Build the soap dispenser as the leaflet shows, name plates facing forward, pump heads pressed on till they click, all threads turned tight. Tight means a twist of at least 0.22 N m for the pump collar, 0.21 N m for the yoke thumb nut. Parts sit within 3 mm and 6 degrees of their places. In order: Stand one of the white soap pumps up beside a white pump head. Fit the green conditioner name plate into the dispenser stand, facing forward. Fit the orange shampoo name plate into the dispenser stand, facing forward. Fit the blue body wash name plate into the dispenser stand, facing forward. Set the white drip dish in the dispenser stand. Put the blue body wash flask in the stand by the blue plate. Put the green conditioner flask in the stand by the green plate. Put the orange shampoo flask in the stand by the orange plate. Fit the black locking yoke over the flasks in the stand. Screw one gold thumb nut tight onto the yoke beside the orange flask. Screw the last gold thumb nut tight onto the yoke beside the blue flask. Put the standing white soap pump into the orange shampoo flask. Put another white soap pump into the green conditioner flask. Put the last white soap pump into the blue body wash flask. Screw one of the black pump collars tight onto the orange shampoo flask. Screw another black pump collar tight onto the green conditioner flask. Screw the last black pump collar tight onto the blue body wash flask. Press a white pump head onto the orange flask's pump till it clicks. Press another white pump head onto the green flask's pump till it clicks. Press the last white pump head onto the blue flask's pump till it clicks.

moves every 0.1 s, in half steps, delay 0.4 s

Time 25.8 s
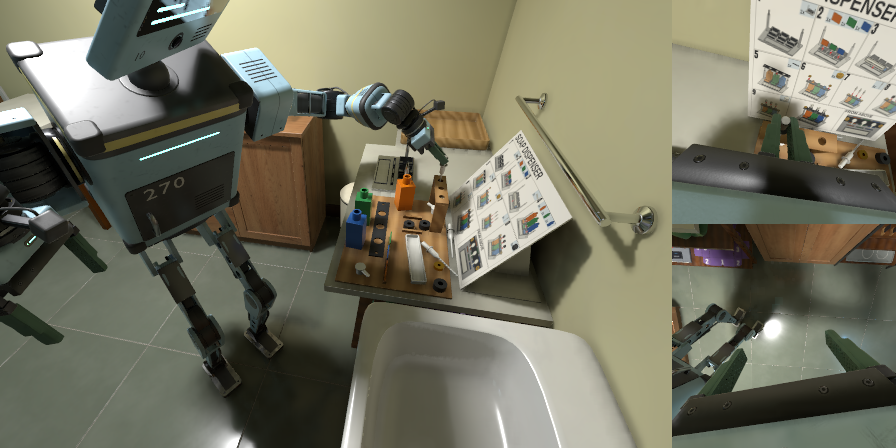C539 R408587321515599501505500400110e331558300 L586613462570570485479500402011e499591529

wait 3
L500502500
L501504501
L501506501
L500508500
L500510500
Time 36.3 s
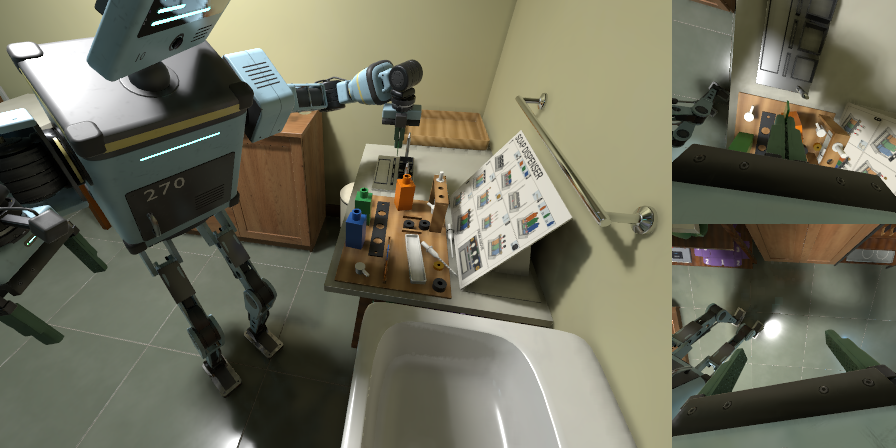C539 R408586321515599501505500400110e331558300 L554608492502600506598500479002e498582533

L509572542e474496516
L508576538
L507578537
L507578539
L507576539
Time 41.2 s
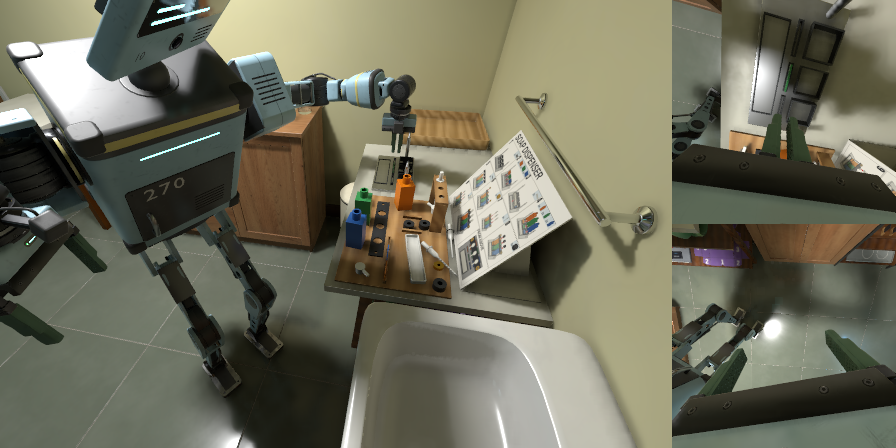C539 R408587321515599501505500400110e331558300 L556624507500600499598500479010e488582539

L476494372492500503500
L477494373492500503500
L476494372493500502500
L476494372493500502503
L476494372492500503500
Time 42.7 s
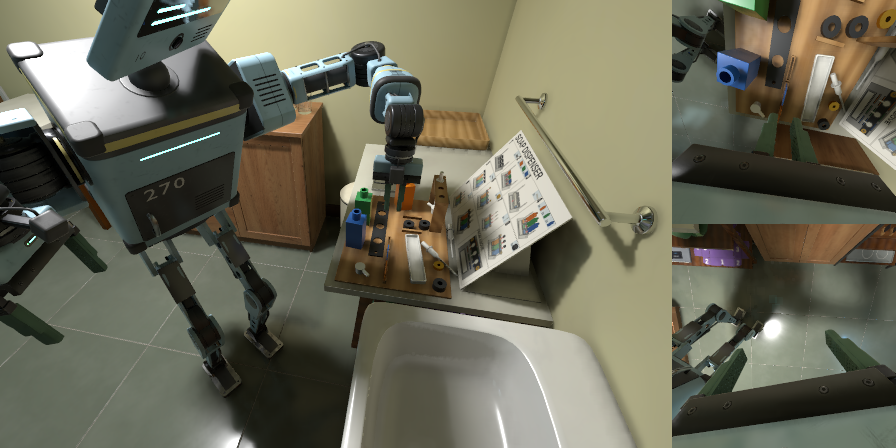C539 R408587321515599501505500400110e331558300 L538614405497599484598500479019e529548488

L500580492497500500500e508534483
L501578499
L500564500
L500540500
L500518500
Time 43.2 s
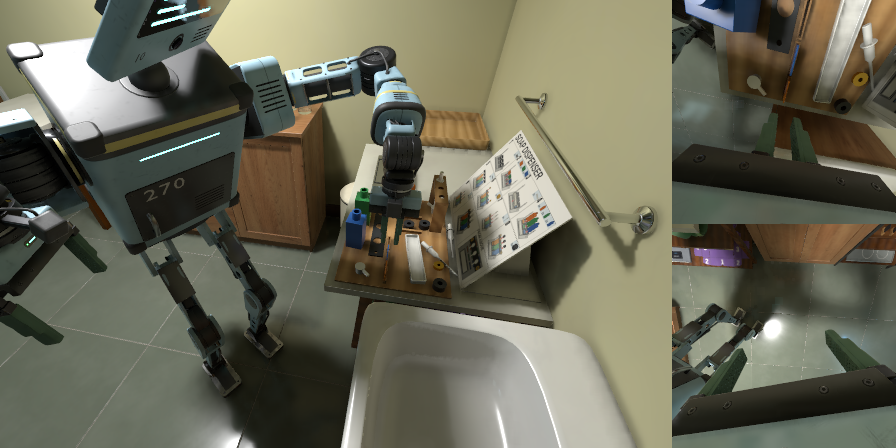C539 R408586321515599501505500400110e331558300 L536628390496598481598500479019e532552473

hold
hold
hold
L500500500
hold
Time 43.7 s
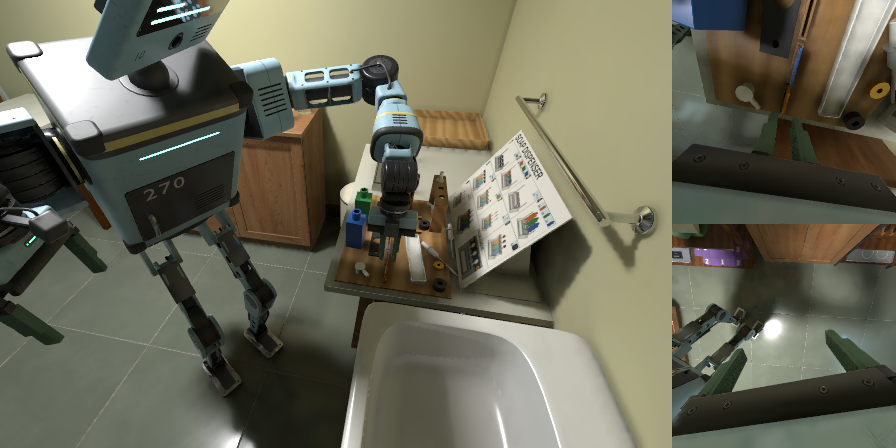C539 R408587321515599501505500400110e331558300 L536638390496598480598499479019e533555471

hold
L500506500
L499514499
L498526496
L497536494
L497538494
L500532494
L500520497
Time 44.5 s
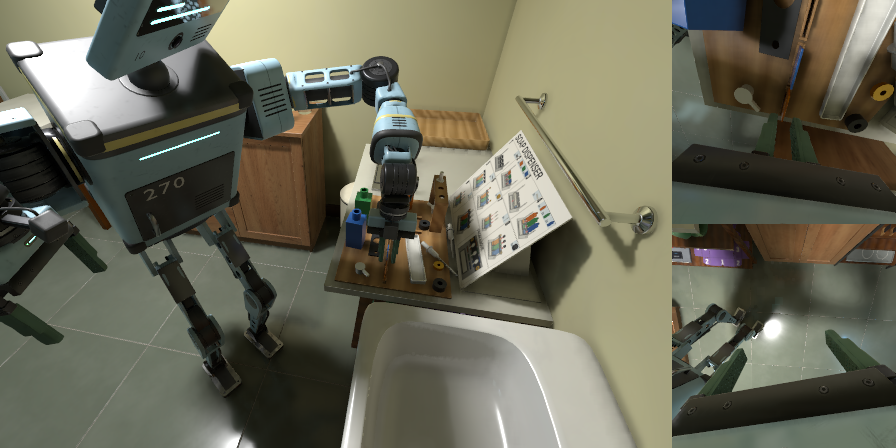C539 R408587321515599501505500400110e331558300 L536641390496598480598499479019e533556470

L499510499
hold
hold
L500500500500500500481
hold
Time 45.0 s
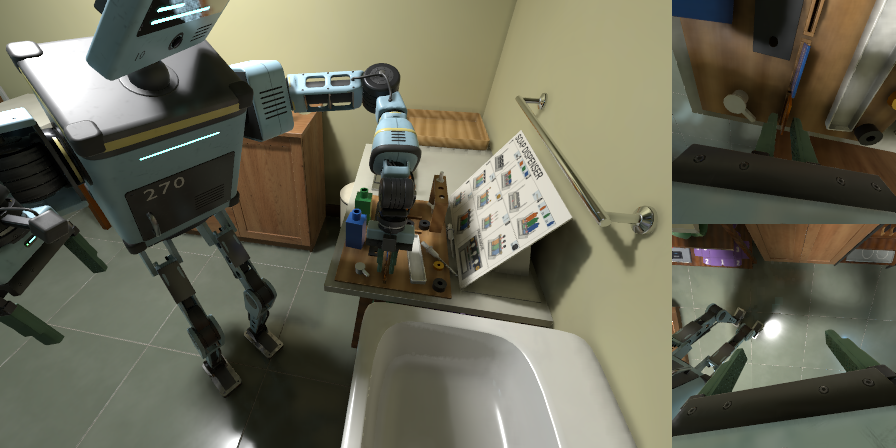C539 R408587321515599501505500400110e331558300 L536648389496598480598499479019e533559467

hold
hold
hold
hold
L500496500
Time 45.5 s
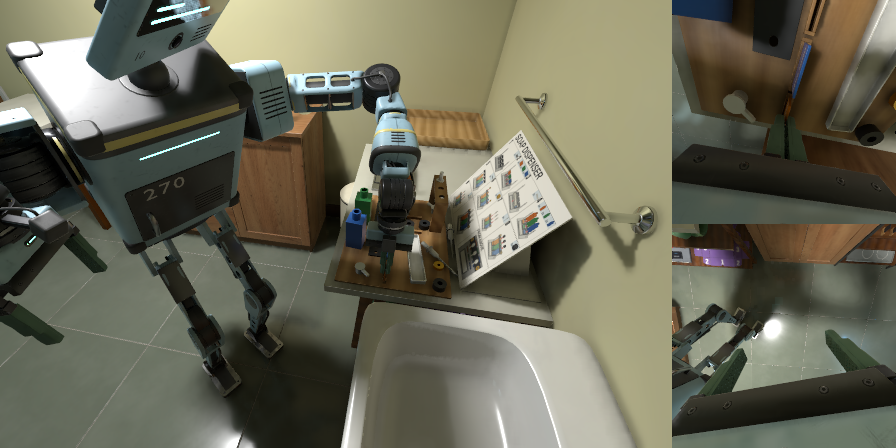C539 R408587321515599501505500400110e331558300 L536649389497598480598499479002e533559467

L500490500
L500474500
L500456503
L505438515
L509430534501500499500e496480551
L514440563
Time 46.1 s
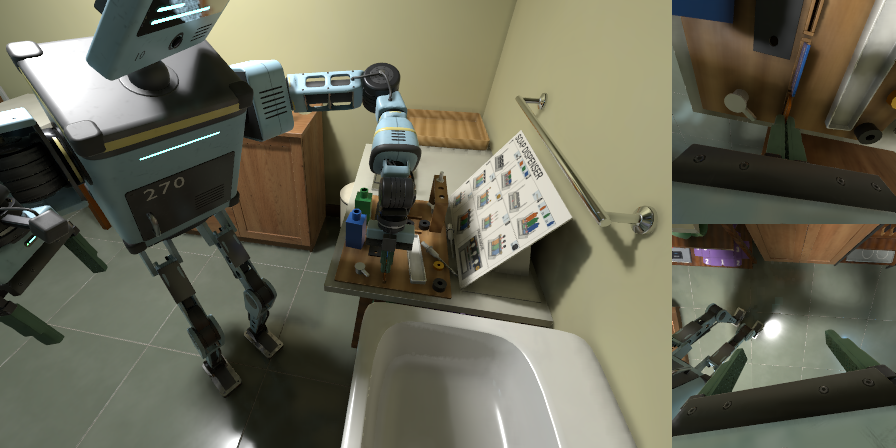C539 R408587321515599501505500400110e331558300 L536646389496598480598499479002e533558468

L518460589503500500500
L522474607
L524480614503500500500
L524480617
L522480615504500498500
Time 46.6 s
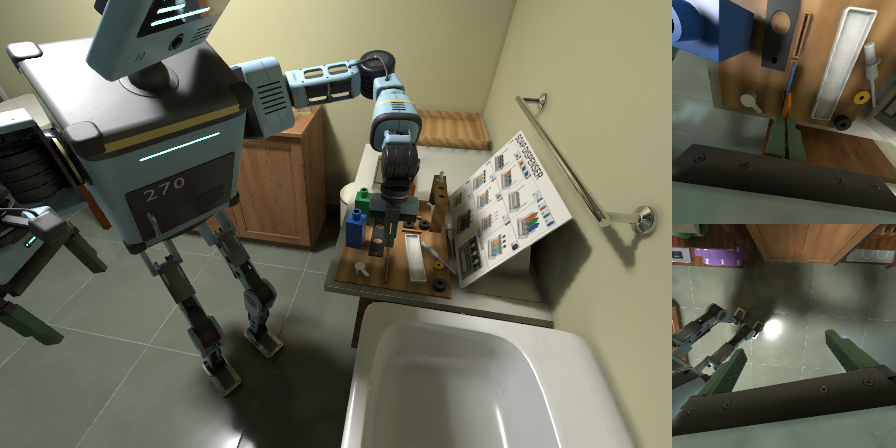C539 R408587321515599501505500400110e331558300 L538630402497598481598499479002e531553485

L523482618
L525482618504500498500
L525480618
L525480618504500498500e438550565
L525482618e439540555
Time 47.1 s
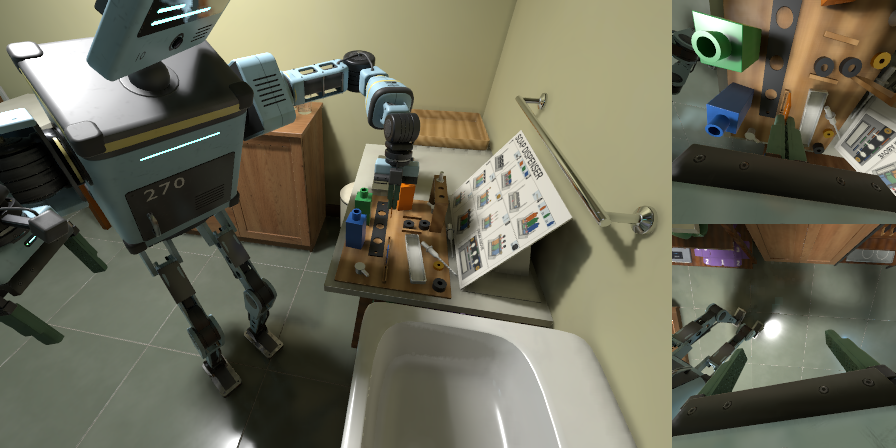C539 R408587321515599501505500400110e331558300 L544625434497598483598499479002e518561514

L525480618506498500500e444534544
L527480620
L527480620504500498500
L525480618504500498500
L527478620504500498500
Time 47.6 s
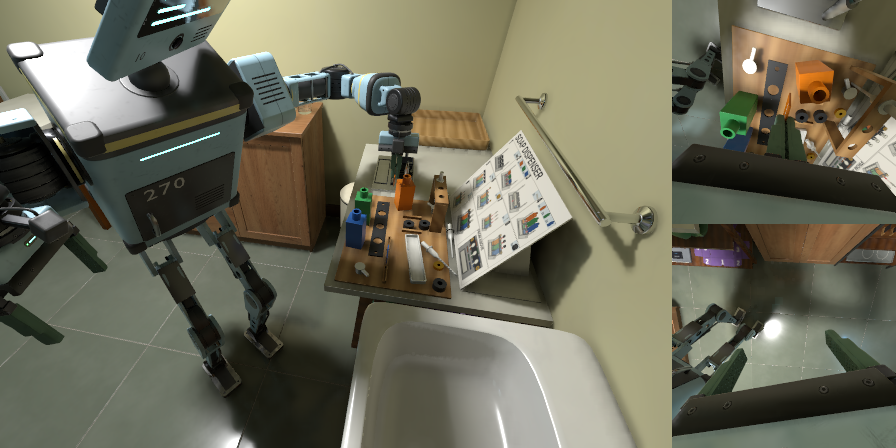C539 R408587321515599501505500400110e331558300 L549620466497599485598500479002e501574532

L527480620504500498500
L527482617504500498500e480496512
L525488613506500500500e485476513
L522496604e490476510
L520518586
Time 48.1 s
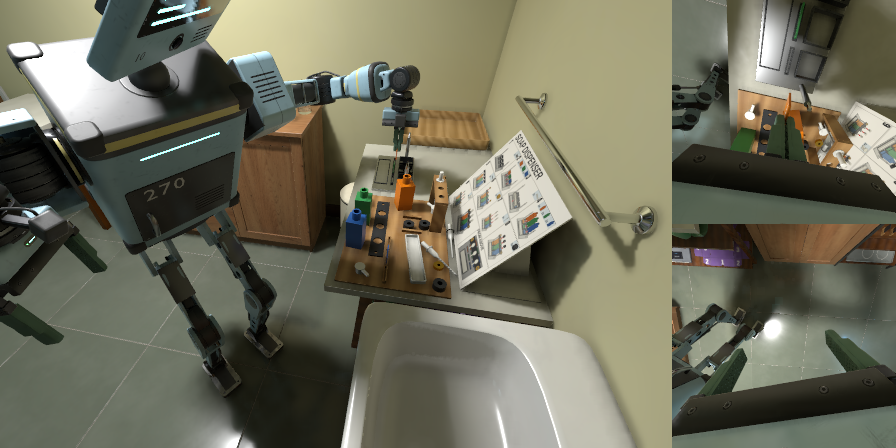C539 R408587321515599501505500400110e331558300 L555615499497599486598500479002e490581538

L517544566
L513564553
L509572542
L508576538
L508574538
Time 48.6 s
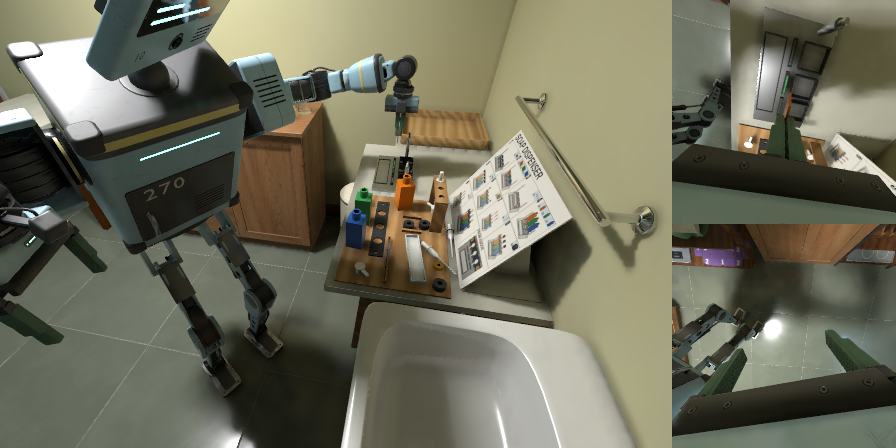C539 R408587321515599501505500400110e331558300 L560619524497599488598501479002e487579540

L508566535
L506556531
L505536518
L503518508
L500506503
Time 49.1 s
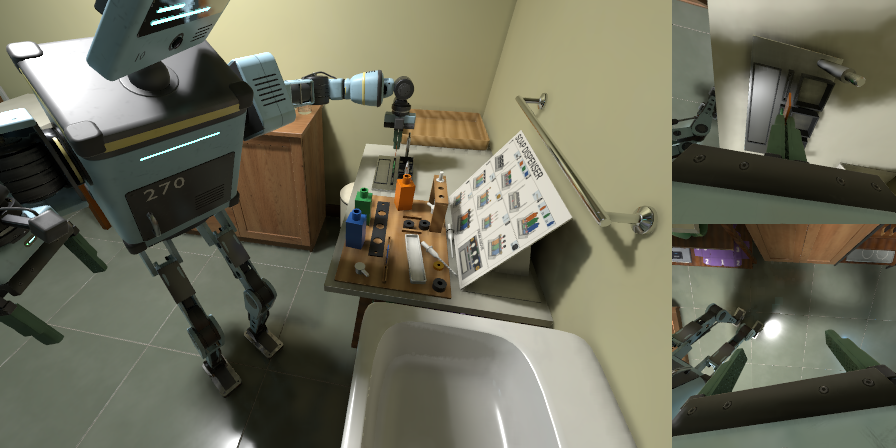C539 R408587321515599501505500400110e331558300 L562639535497599488598500479002e487582540

hold
L500500500
hold
hold
hold
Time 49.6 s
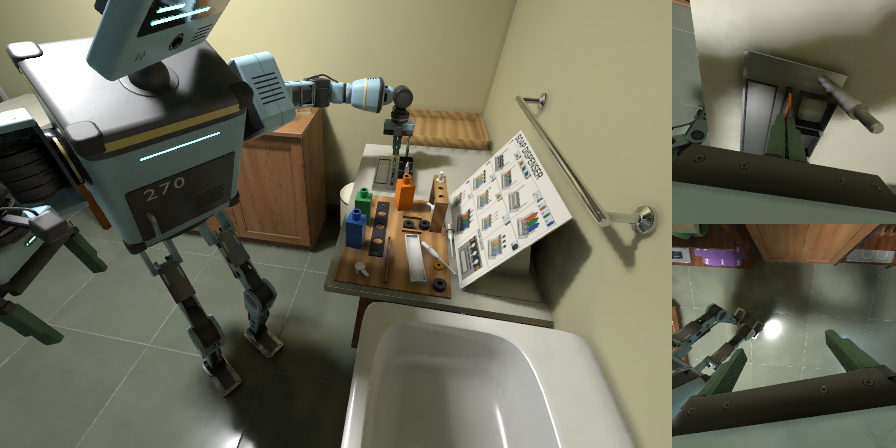C539 R408587321515599501505500400110e331558300 L563644537497599488598500479002e488583539

L500502500
L499506499
L499510499
L499512499
L499510499
L500506497
L498502496
L500502497493500502500
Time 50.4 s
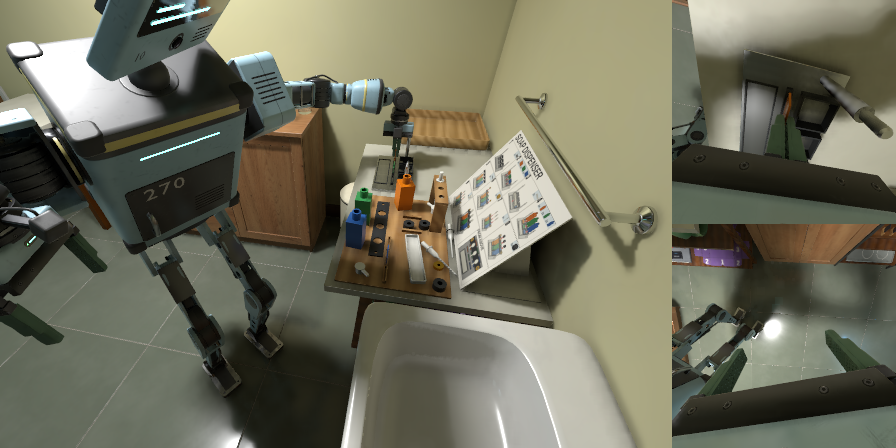C539 R408587321515599501505500400110e331558300 L562646537497599488598500479002e488583539

L501506501489500503500
L500508503489500503500
L500508503492500500500
L500506503
L500506503499500501500
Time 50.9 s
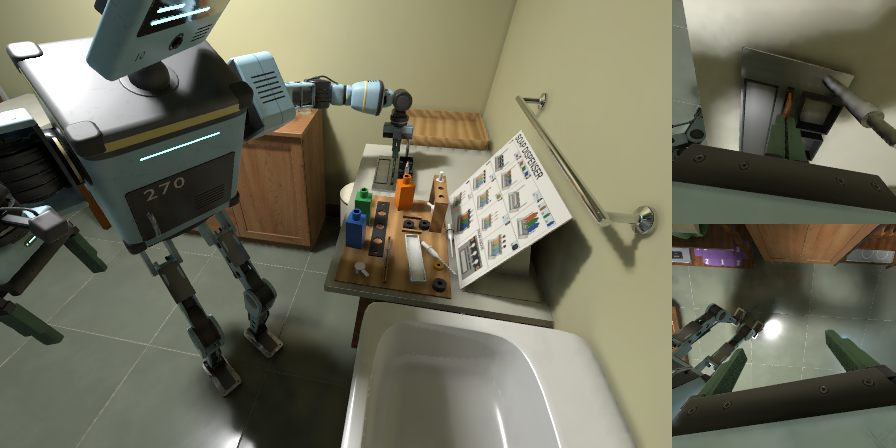C539 R408587321515599501505500400110e331558300 L562648537496599484598500479002e489584538

L501506501
hold
L500502500
hold
hold
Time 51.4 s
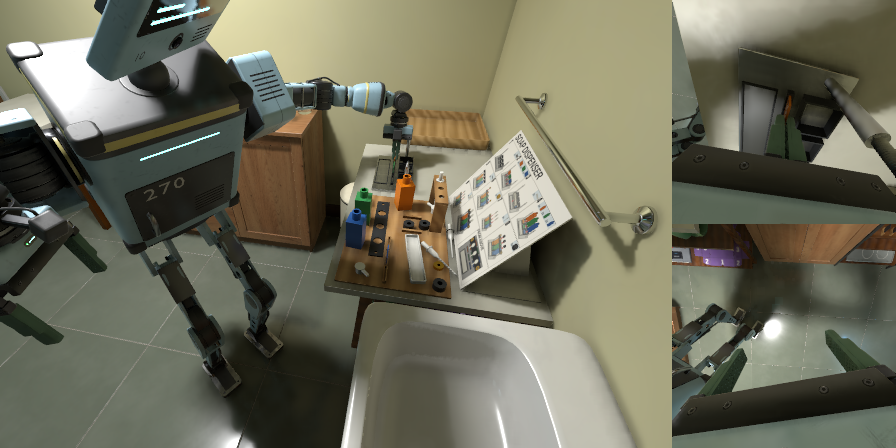C539 R408587321515599501505500400110e331558300 L563649537495598480598500479002e490584537

hold
hold
hold
hold
L500502500500500500510
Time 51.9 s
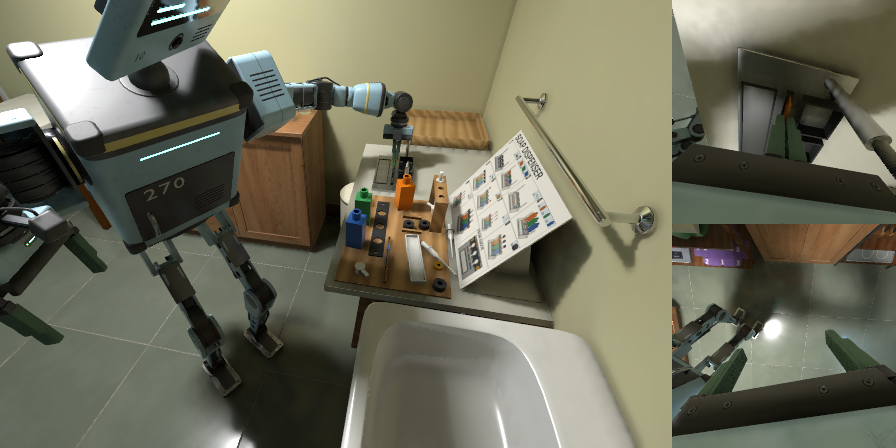C539 R408587321515599501505500400110e331558300 L563649537495598480598500479002e490584537

L500502500500500500508
hold
L500500500
hold
L500496500
L500490500
